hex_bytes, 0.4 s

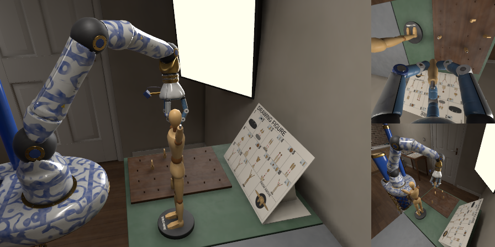R -51 534 960, 6 96 -28, 36 24 90, 15, tips 0 -16 145, 14 8 145, -12 7 145. Base. Camera 828, -1 49 87, 100 2 0

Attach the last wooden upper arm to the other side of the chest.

67C45E55F90D74384CFFF800800800800800800800800800800800800
